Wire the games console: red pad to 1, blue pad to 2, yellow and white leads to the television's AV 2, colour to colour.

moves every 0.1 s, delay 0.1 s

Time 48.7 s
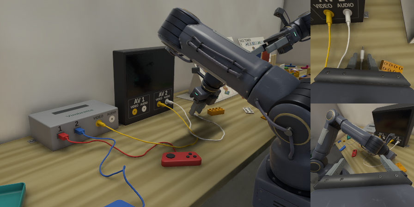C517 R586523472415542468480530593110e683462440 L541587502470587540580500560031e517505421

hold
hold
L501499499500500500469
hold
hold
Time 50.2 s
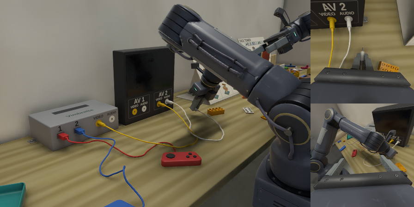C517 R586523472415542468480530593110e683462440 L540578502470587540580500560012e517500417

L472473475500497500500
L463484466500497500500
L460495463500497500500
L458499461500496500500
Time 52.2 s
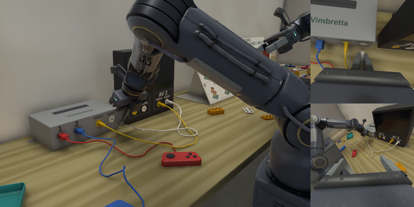C517 R586523472415542468480530593110e683462440 L471578456463587534568500573012e503495366

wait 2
L499499502
L497500504
L496500505
L496499505
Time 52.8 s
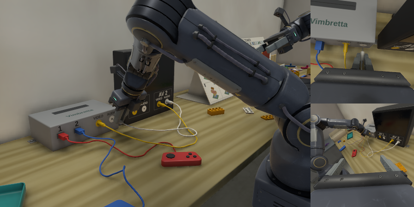C517 R586523472415542468480530593110e683462440 L470578458464587534568500573012e503496367

L495498505
L495499505
L494499505501500500500
L493499506501500501500
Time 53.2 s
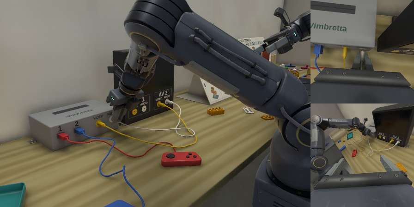C517 R586523472415542468480530593110e683462440 L468578460464587534568500573012e502498369

L493499507502500502500
L493499506
L493499506502500502500
hold
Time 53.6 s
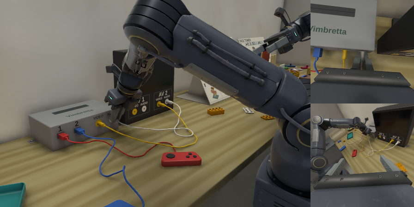C517 R586523471415542468480530593110e683462440 L466578461464587534568499573012e501499369

hold
L496499504
L498499502501500501500
L500499500
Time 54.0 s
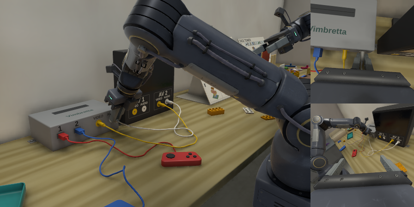C517 R586523472415542468480530593110e683462440 L466578461464587534568500573012e501499369

L502499499500500500500
L502499499
hold
hold
L502499499500500500519
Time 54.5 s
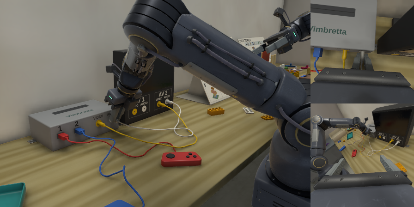C517 R585523472415542468480530593110e683462440 L466578461464587534568500573012e501498369

hold
hold
hold
hold
hold
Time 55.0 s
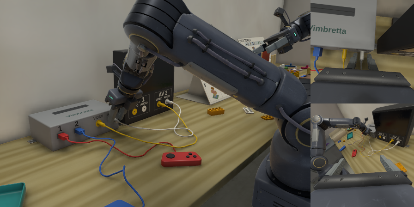C517 R586523472415542468480530593110e683462440 L467578461464587534568500573031e502498369

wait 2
L502496498
L504491496
L507484493
L511479490
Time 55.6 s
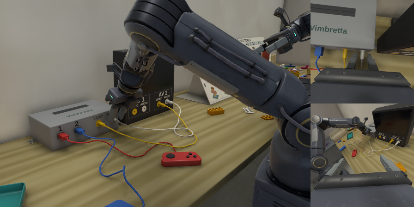C517 R585523472415542468480530593110e683462440 L468576459464587534568500573031e503496367

L517476485
L522476480
L526476475e522476476
L529476473
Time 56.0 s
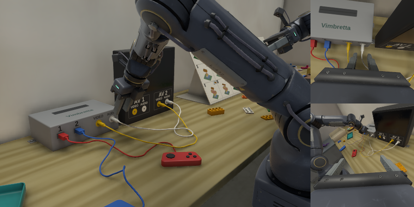C517 R585523472415542468480530593110e683462440 L475566453463587534568500573031e511486359

L526480475
L521484481
L515488486
L510493492
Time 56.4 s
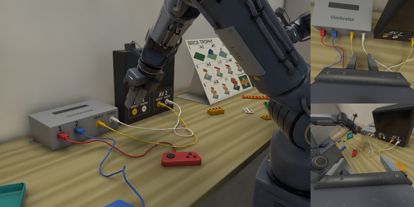C517 R586523472415542468480530593110e683462440 L485558443463587534568500573031e522476352

L505497496
hold
L500499499
hold
